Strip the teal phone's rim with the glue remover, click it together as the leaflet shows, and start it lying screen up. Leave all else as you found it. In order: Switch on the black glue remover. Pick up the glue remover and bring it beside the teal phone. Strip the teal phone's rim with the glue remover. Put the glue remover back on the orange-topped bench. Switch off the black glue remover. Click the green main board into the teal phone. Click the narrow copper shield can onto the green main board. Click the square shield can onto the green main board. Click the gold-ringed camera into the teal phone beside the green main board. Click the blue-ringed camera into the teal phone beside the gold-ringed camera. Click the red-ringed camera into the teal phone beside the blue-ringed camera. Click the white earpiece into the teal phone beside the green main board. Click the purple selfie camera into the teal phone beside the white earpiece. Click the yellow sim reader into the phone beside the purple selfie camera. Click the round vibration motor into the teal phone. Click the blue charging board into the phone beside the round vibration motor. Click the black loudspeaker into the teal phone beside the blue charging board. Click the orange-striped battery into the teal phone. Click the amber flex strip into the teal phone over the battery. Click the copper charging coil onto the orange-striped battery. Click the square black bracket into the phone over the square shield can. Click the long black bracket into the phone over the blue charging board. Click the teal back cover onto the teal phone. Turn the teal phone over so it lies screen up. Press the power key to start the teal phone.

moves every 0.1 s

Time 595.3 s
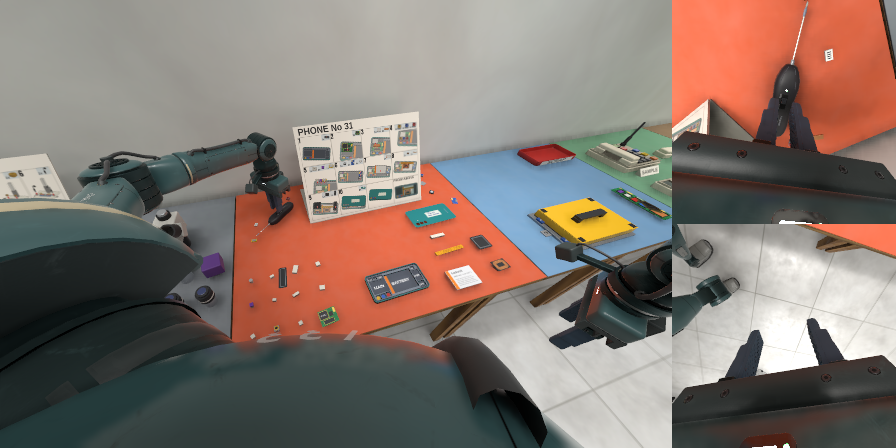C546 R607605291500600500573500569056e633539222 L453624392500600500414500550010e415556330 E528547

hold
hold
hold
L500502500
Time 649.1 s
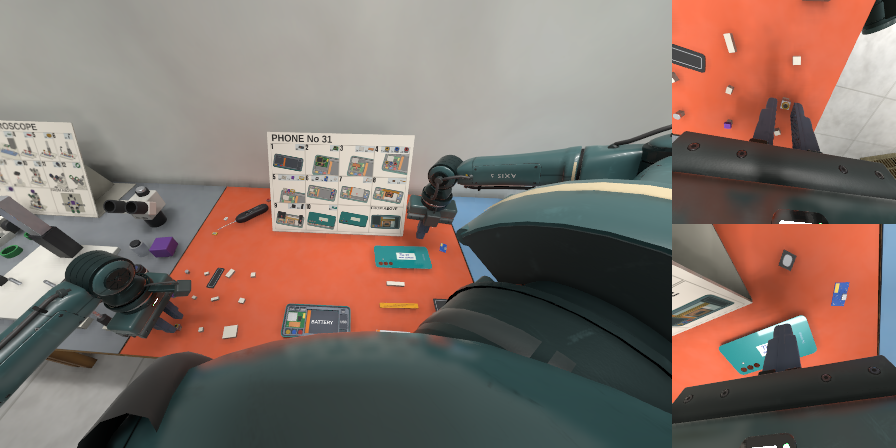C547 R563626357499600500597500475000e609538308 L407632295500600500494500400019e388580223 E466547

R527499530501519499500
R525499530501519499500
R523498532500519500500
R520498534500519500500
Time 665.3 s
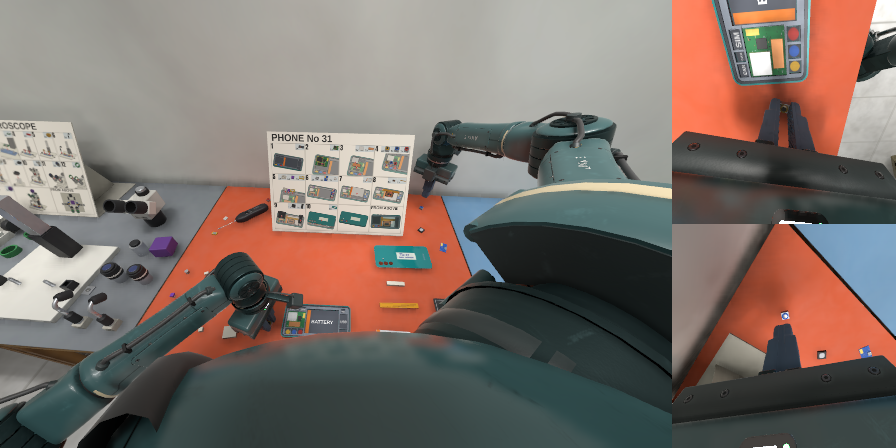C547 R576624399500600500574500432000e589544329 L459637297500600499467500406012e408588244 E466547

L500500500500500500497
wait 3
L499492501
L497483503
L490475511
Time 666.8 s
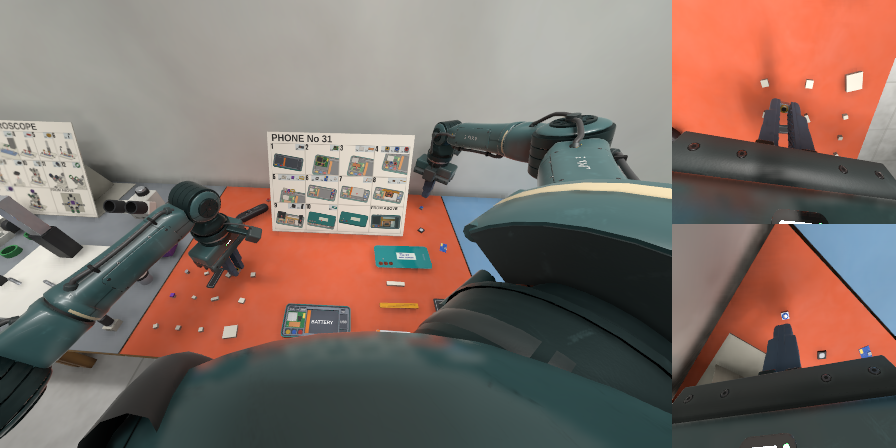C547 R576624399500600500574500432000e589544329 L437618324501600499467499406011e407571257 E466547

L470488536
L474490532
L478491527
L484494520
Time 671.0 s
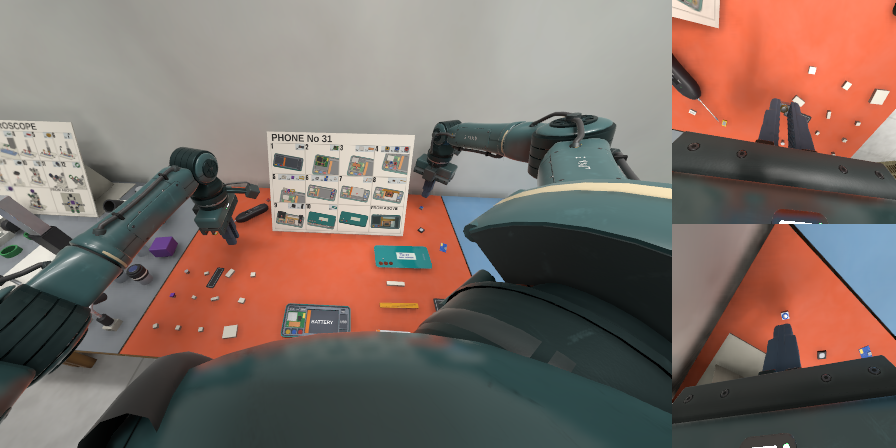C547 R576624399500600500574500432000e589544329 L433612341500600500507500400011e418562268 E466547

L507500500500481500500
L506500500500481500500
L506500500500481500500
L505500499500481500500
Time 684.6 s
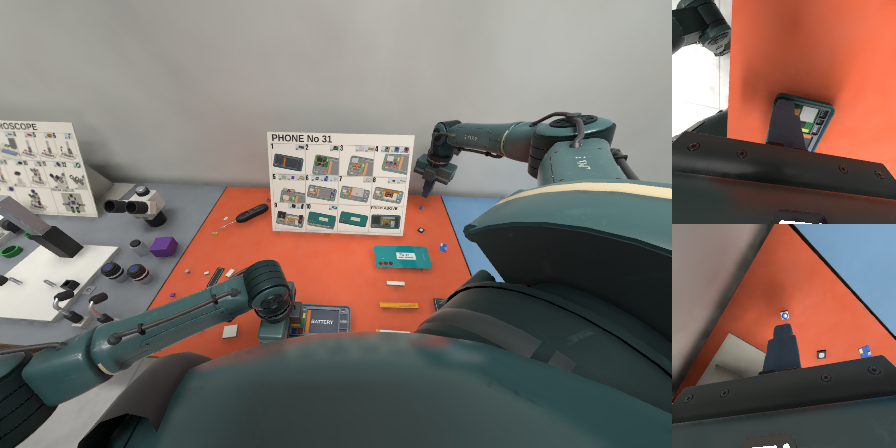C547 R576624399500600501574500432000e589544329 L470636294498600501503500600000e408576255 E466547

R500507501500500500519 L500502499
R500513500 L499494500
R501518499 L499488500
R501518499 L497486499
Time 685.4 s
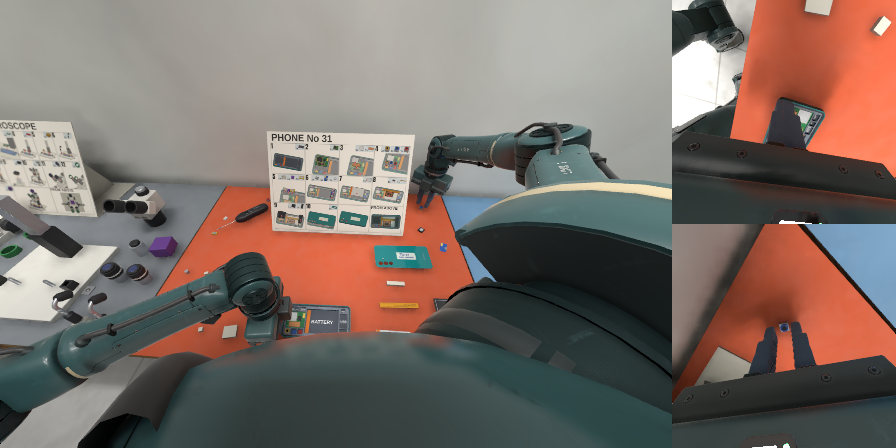C547 R576634399500600501574500432019e586548330 L465629291498600500491500600000e403574251 E466547

L471495489500481499500
L469497489499481500500
L469498489499481500500
L469497489500481500500
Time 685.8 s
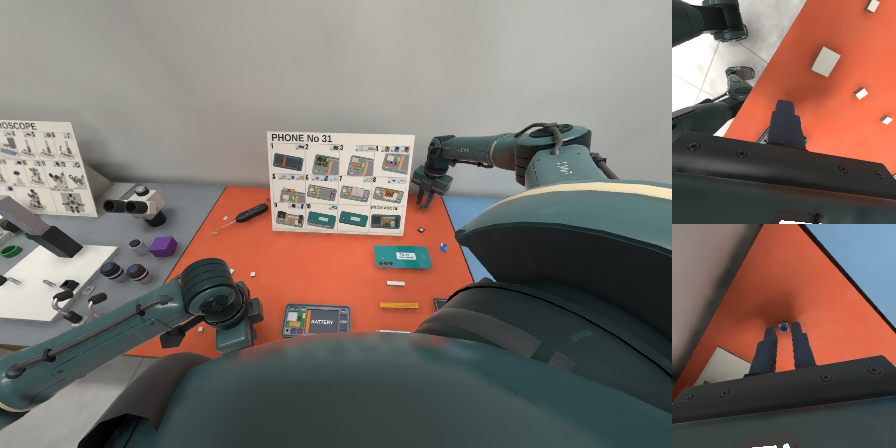C547 R576634399500600501574500432019e586548330 L453627287500600500464500593000e394574242 E466547

L468497489500481500500e480494474
L468497489500481500500
L468497489500481500500
L468497489499481500500
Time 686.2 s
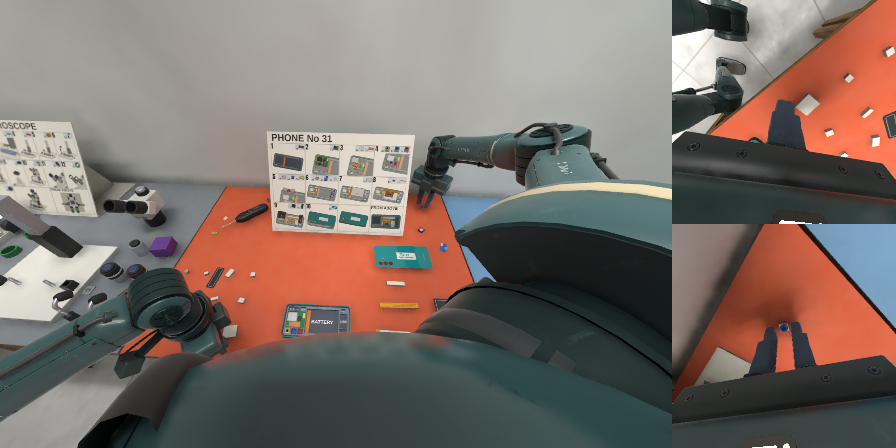C547 R576634399500600501574500432019e586548330 L439625282500600500440500580000e386571230 E466547

L469497489499481500500
L469497489500481500500
L468498489500481500500
L468498489500481500500
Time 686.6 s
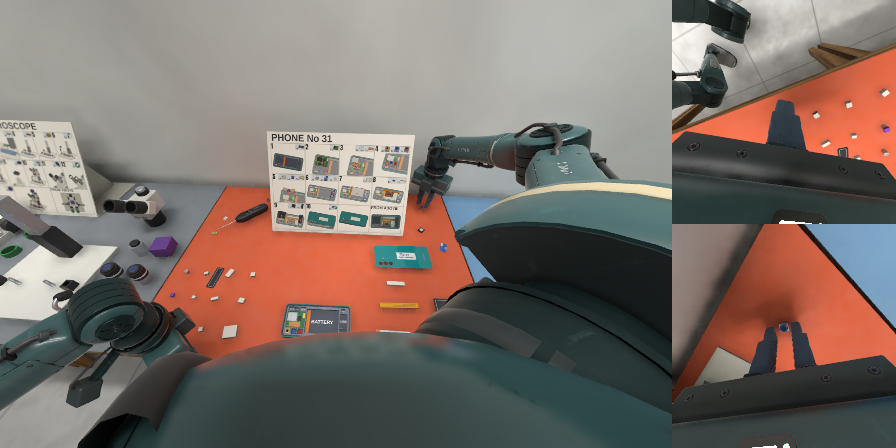C547 R576634398500600501574500432019e586548330 L426624277500600500420500560000e381569218 E466547

L468497489499481500500
L468497488499481500500
L468497489500481500500
L469497489500481501500
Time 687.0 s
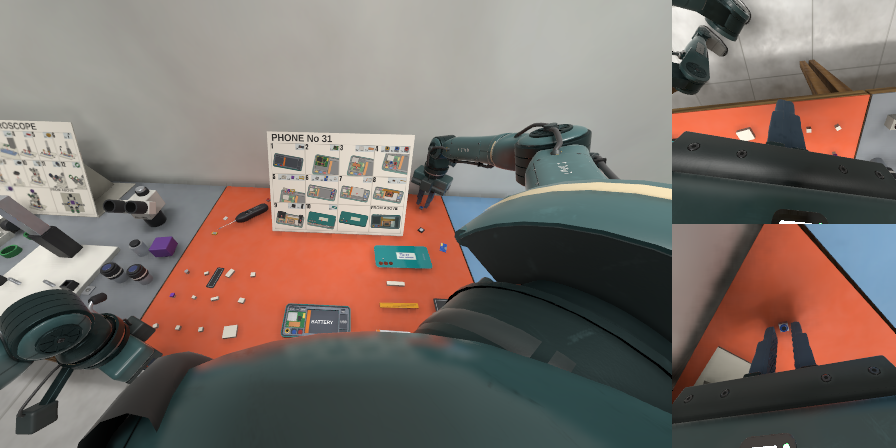C547 R576634399500600501574500432019e586548330 L413623272501600500407501536000e377566207 E466547

L468497489500481501500
L468497489500481500500
L469498489500481500500
L471498489500481500500e497487481
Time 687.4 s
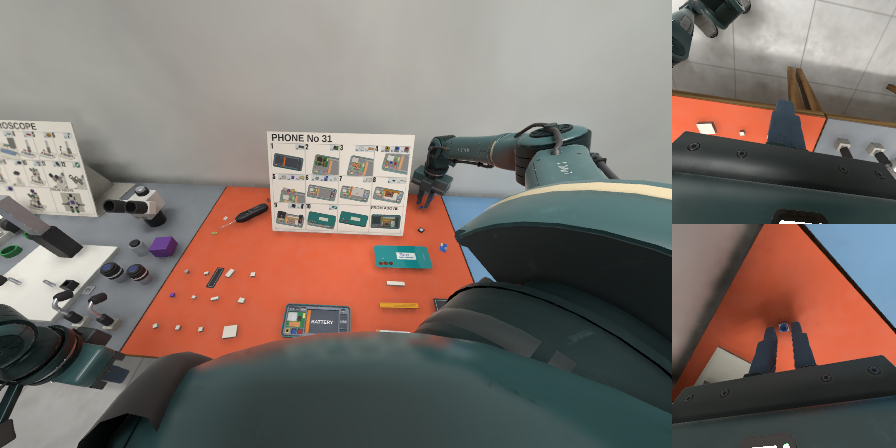C547 R576634399500600501574500432019e586548330 L400621268500600500400500509000e376562197 E466547

L474498491500481500500e498489485
L476497492500481500500
L480498493500481500500
L483499494500482500500
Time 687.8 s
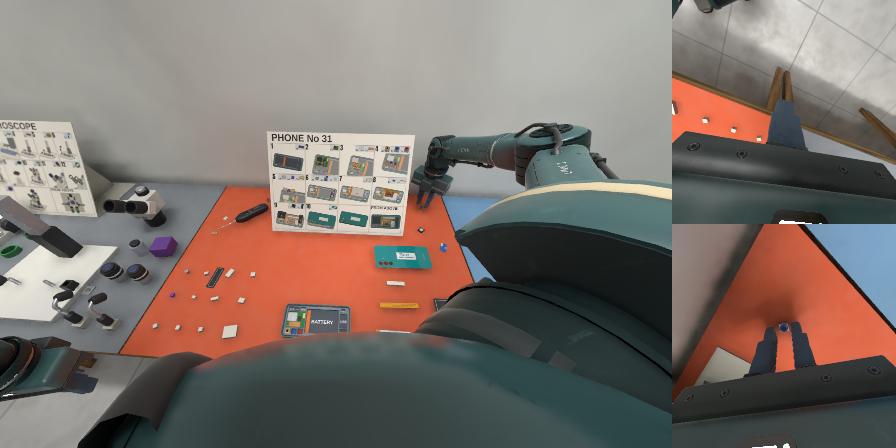C547 R576634399500600501574500432019e586548330 L390620264500600500402500481000e375558191 E466547

L488499496500484500500
L491499497500487500500
hold
hold
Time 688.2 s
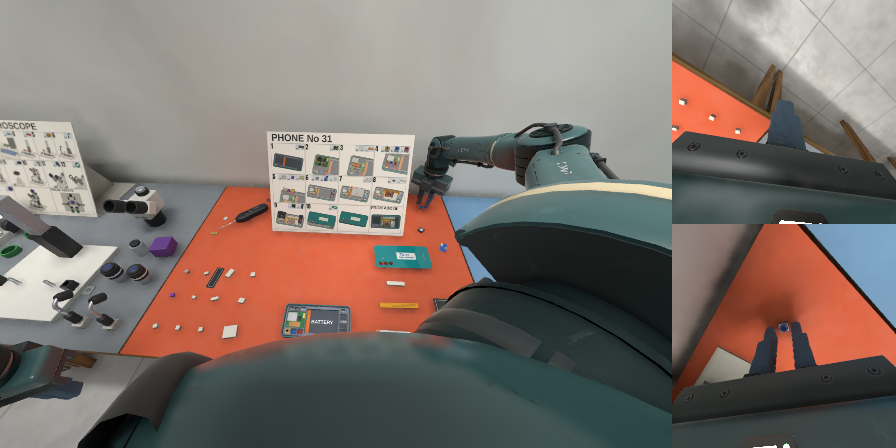C547 R576634399500600501574500432019e586548330 L386620263501600500407501464000e375558189 E466547

L500500500
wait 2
R500502500
R500505500
R500508500
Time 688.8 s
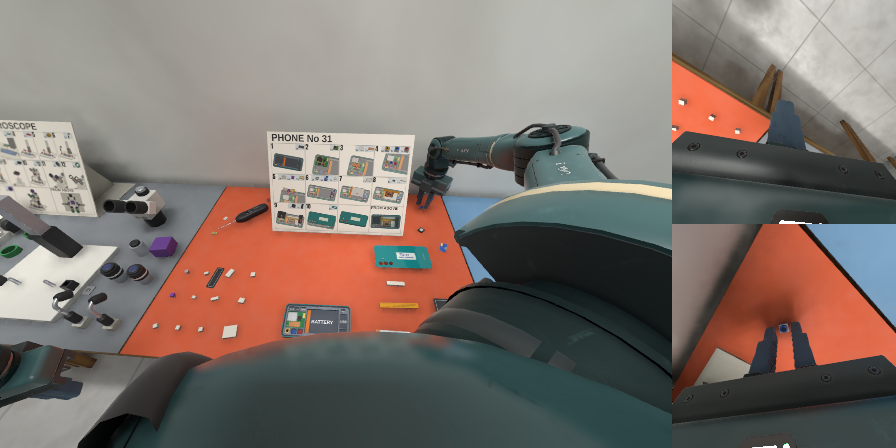C547 R576635398500600501574500432019e586548330 L386620263501600500407501464000e375558189 E466547

R500509501500501500500
R500508500
R500506500
R500503500
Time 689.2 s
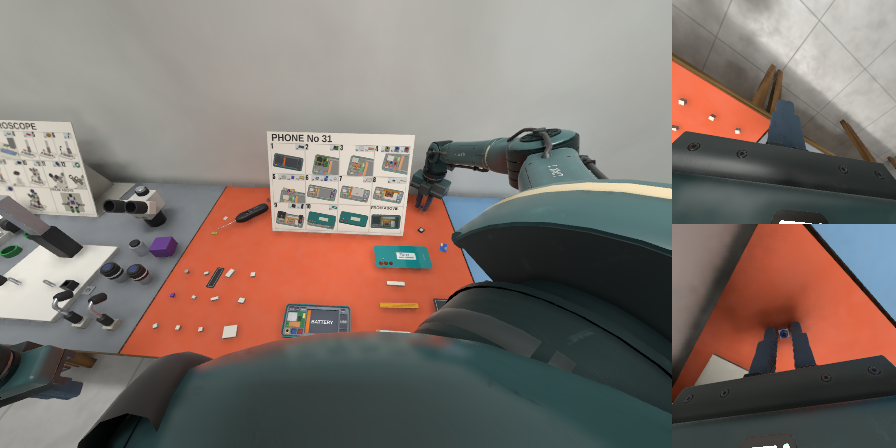C547 R576638399500600501573500432019e584550331 L386620263501600500407501464000e375558189 E466547

R500502500
hold
hold
R500502500
R500503500
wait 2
R500499500
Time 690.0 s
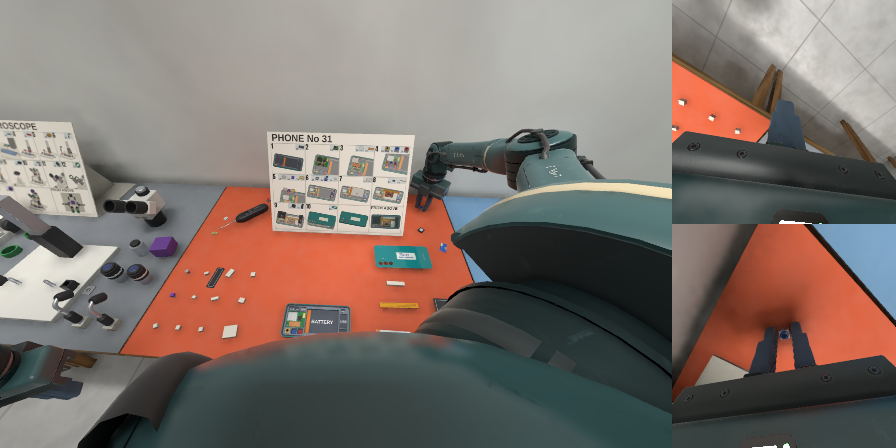C547 R576638399500600501573501432019e584550331 L386620263501600500407501464000e375558189 E466547

R500496500
R500495500
hold
hold
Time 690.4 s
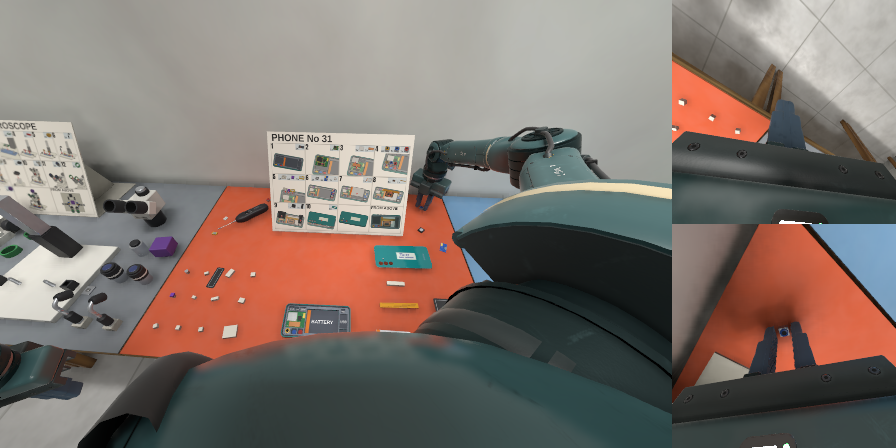C547 R576637399500600501573500432019e584550331 L386620263501600500407501464000e375558189 E466547

hold
R500500500500500500497
R500501500
hold
R500500500500500500497
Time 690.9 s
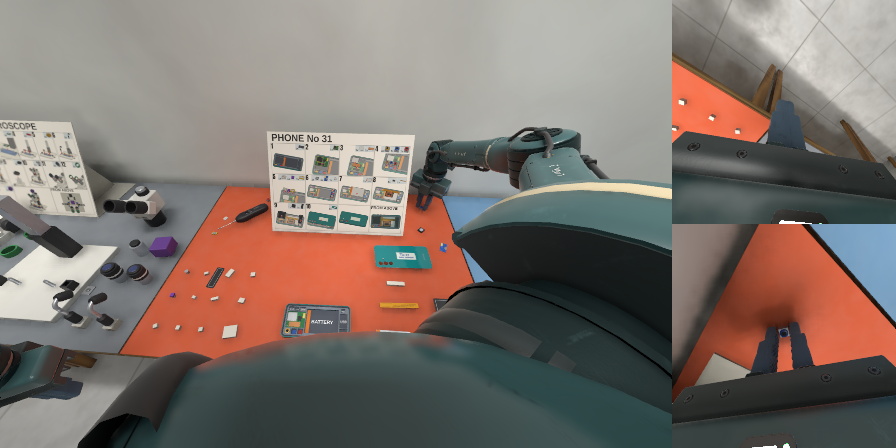C547 R576637399500600501573500432016e584550331 L386620263501600500407501464000e375558189 E466547

hold
R500500500500500500497
hold
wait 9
R500494499
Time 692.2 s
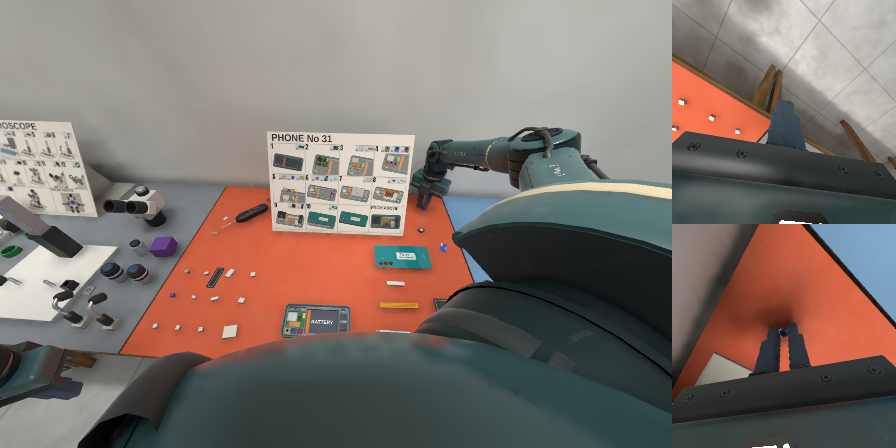C547 R576637399500600500573500432012e584550331 L386620263501600500407501464000e375558189 E466547

R500487497
R501481489
R501480480
R502483469
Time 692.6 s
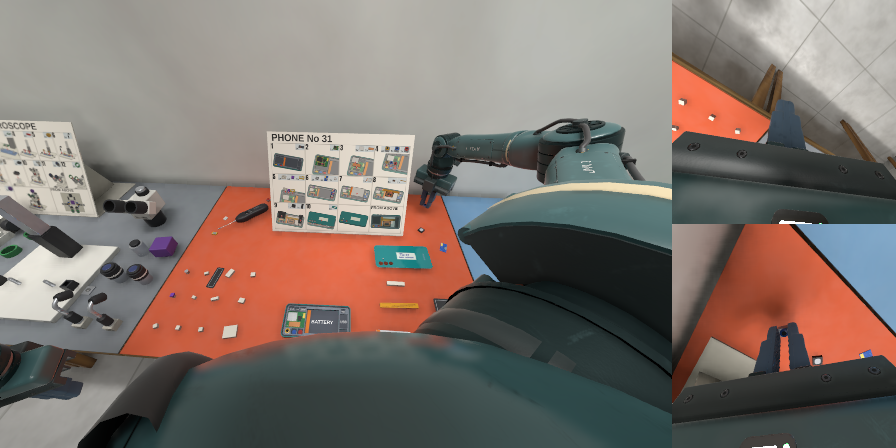C547 R577629393500600501573500432012e592545327 L386620263501600500407501464000e375558189 E466547

R501488461500499501500
R499494457500495501500
R496498457500490500500
R490500458499485500500
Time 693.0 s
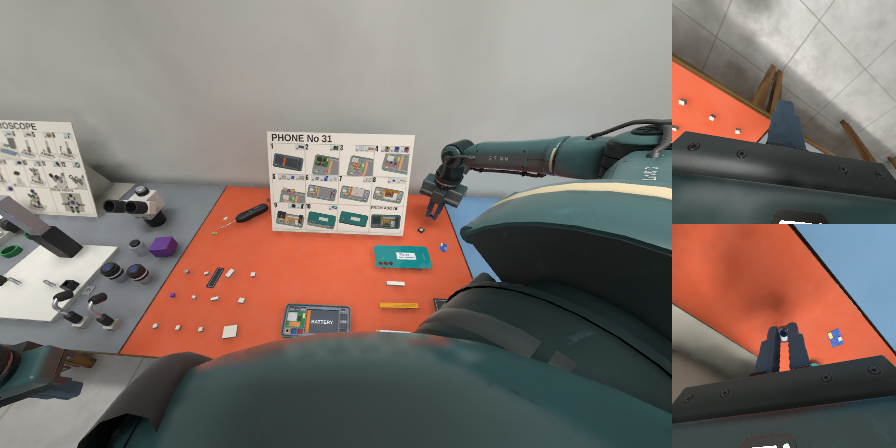C547 R576627375500600501579501439012e604540315 L386620263501600500407501464000e375558189 E466547

R483500460499482500500
R478500461499481501500
R475500463499481501500
R473500465499480500500
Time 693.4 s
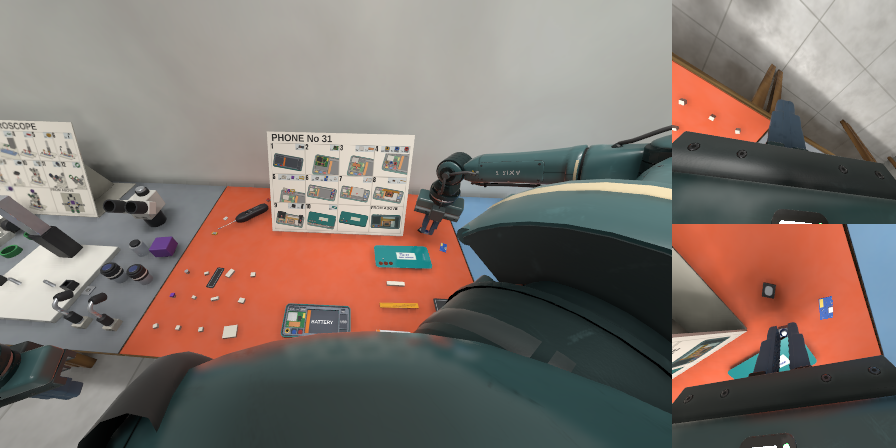C547 R567627359500600501593501463012e609538308 L386620263501600500407501464000e375558189 E466547

R472500466500480500500
R470500467500481500500
R469500469499481500500
R468500470499481500500
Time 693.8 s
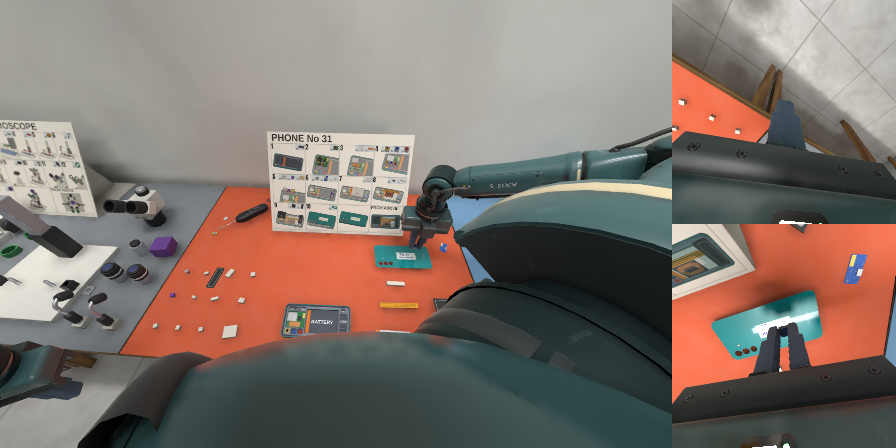C547 R554627346500600500600500490012e610538307 L386620263501600500407501464000e375558189 E466547

R467500471499480501500
R467500471500481501500
R466500472500481500500
R465500473499481500500
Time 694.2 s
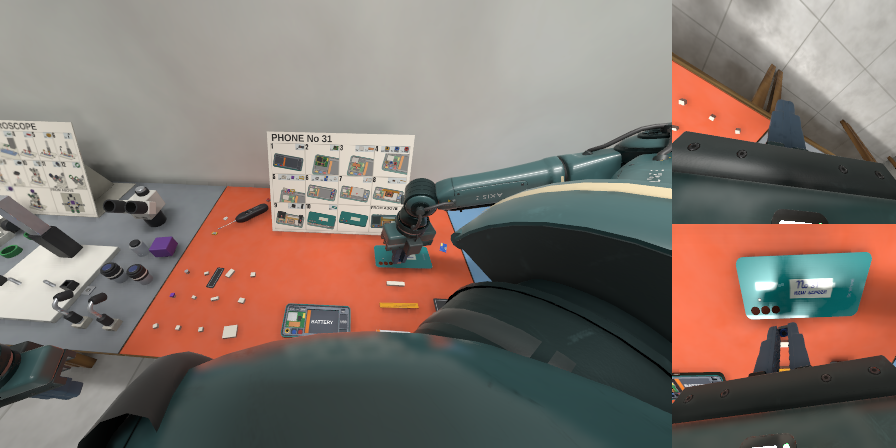C547 R540627334500600501598500519012e606540313 L386620263500600500407501464000e375558189 E466547

R465500473499481500500
R465500474500481500500e476507526
R464500474500480500500
R464499476500480501500
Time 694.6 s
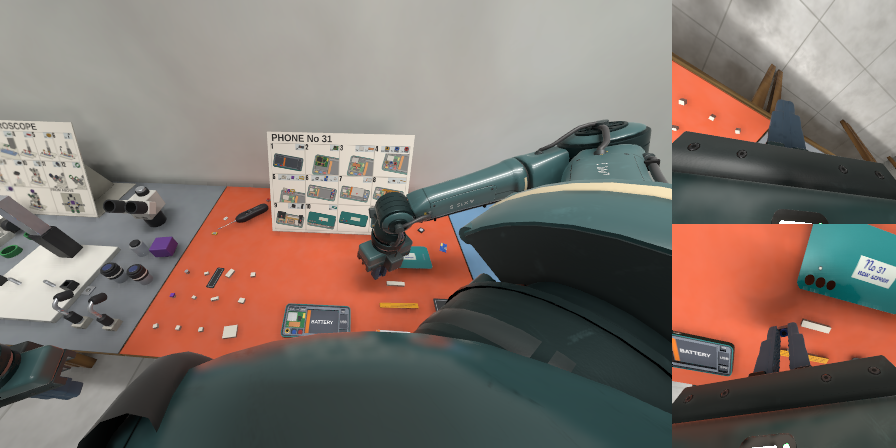C547 R525627323500600500589499546012e596544323 L386620263500600500407501464000e375558189 E466547

R464500475499481500500
R464500476500481500500
R463500476500481500500
R463500476499481501500
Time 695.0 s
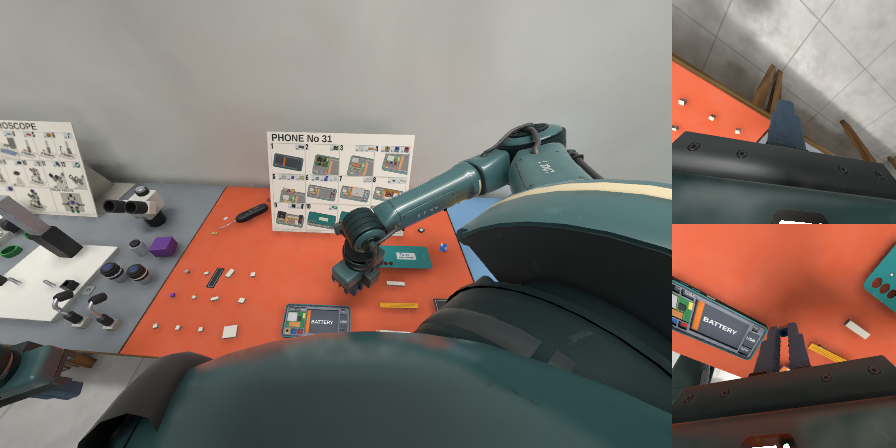C547 R510627313501600500573499568012e580549333 L386620263500600500407501464000e375558189 E466547

R463500477499480500500e452510519
R463500478500480500500e448508516
R462500478500480500500e446506513
R462500478500481500500
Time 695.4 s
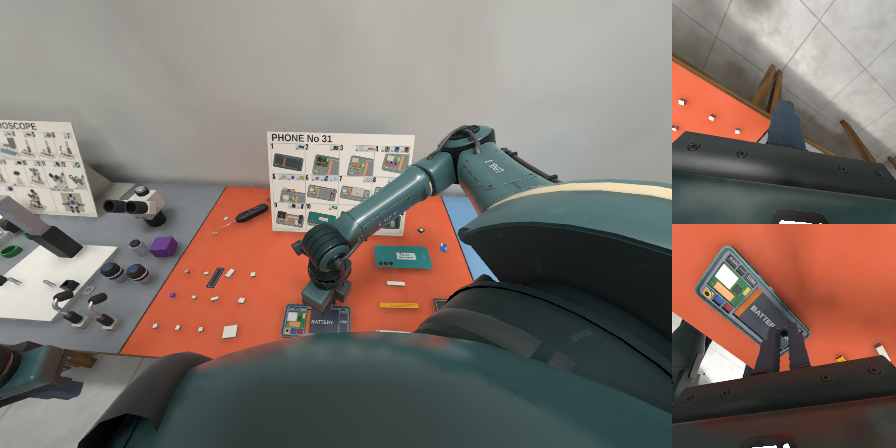C547 R494627304501600500551500586012e559553340 L386620263500600500407501464000e375558189 E466547

R462501479500481500500
R464503480500481501500
R467505482500481501500
R473509485500481500500
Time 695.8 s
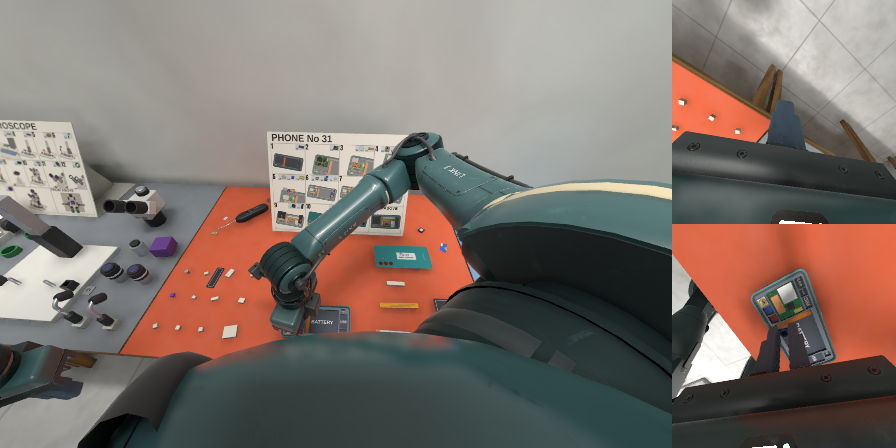C547 R479629296501600501525499597012e538556341 L386620263500600500407501464000e375558189 E466547

R480512488500481500500
R488513493500484501500
R494512497500487501500
R498507499
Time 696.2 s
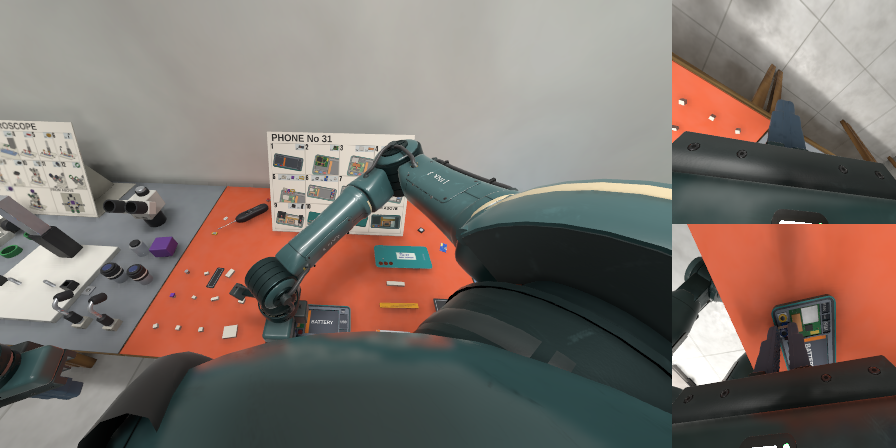C547 R475634293501600501503499600012e530559339 L386620263501600500407501464000e375558189 E466547

hold
R500500500500500500500
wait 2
R501501501
R502502501500501501500
R502504501500502501500
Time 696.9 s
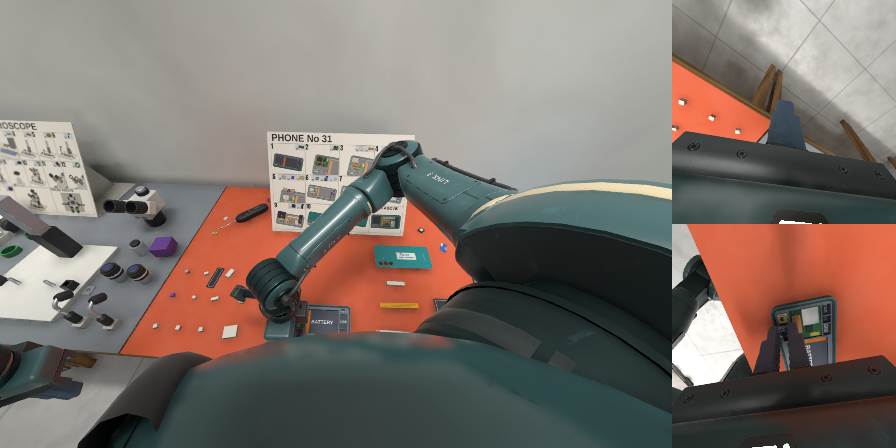C547 R475634293500600501503499600012e531559339 L386620263501600500407501464000e375558189 E466547

R501504500500502501500
R500504500
hold
hold
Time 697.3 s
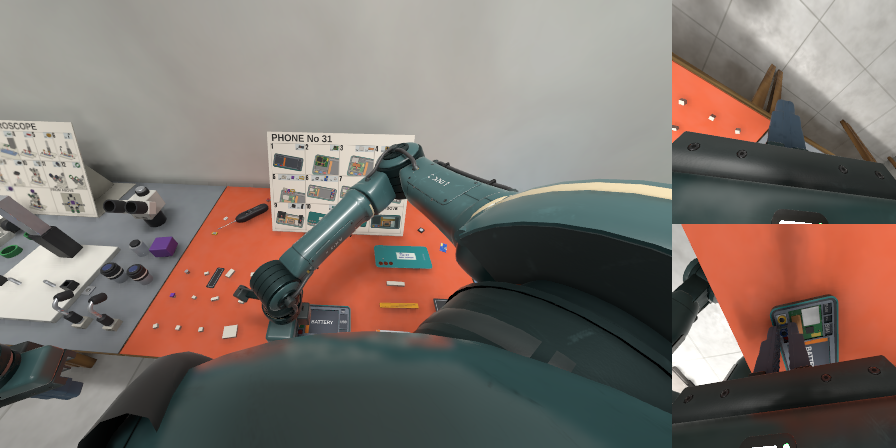C547 R475636293499600501505499600012e531560339 L386620263501600500407501464000e375558189 E466547

R500501500500500500505
hold
hold
hold
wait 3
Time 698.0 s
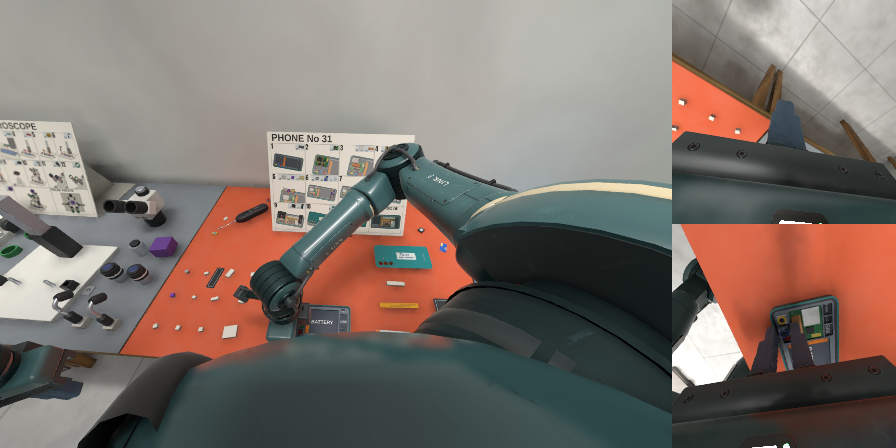C547 R475636293499600501505499600017e531560339 L386620263501600500407501464000e375558189 E466547

R500496500
R500493501
Re500494502
R500498500
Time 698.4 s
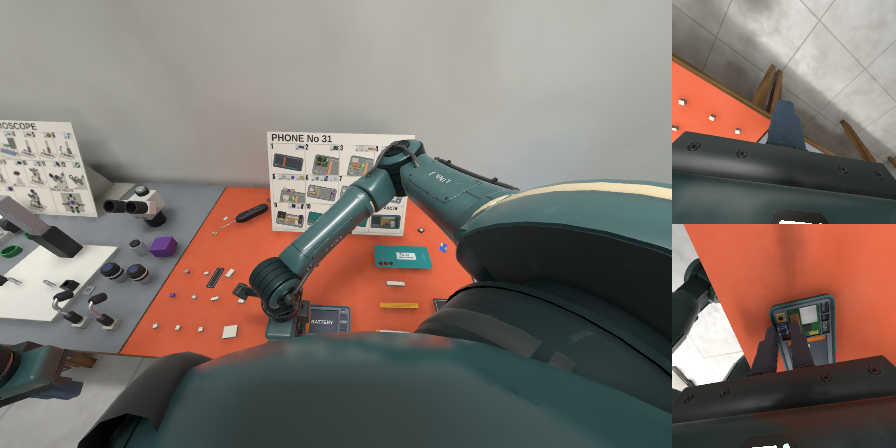C547 R475634294499600501505499600017e531559339 L386620263501600500407501464000e375558189 E466547

hold
hold
R500500500500500500483
hold
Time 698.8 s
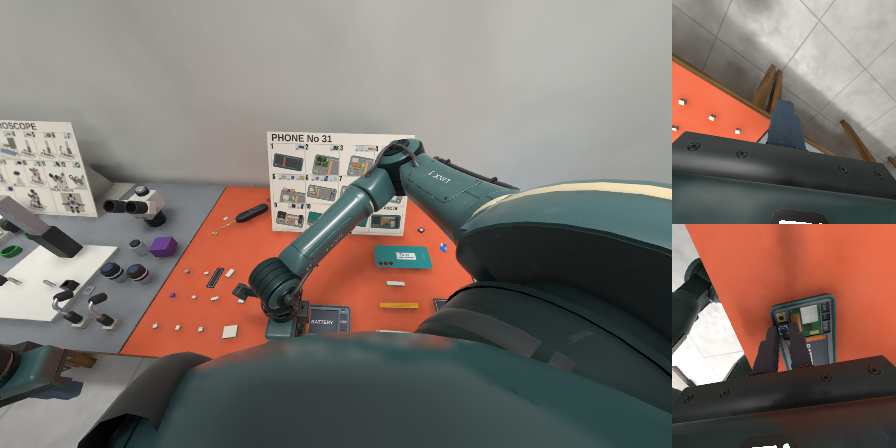C547 R475634293499600501505499600010e531558339 L386620263501600500407501464000e375558189 E466547

hold
hold
R500501500
R500503500
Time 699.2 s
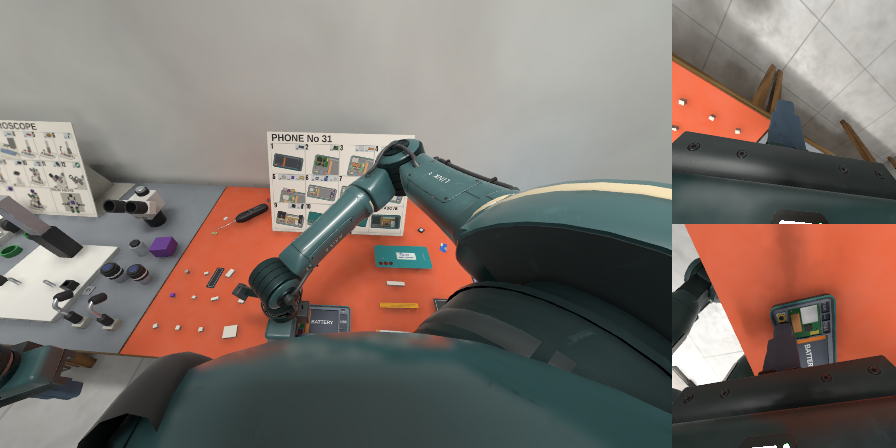C547 R475634294499600501505499600000e531558339 L386620263501600500407501464000e375558189 E466547

R499505500499501501500
R500507500
R500509500
R500512500
R500514499
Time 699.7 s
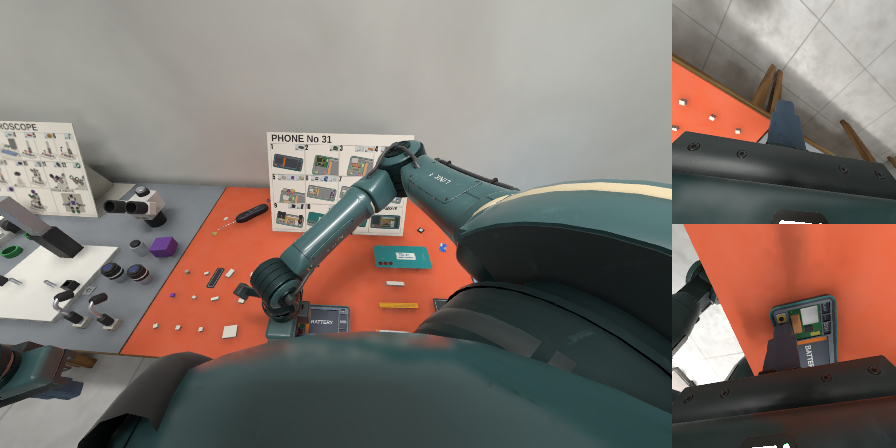C547 R475635294498600501506500600000e531559339 L386620263500600501407501464000e375558189 E466547

hold
R501515499
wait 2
R501504500499500499520
R500495500
R500493500500500500500
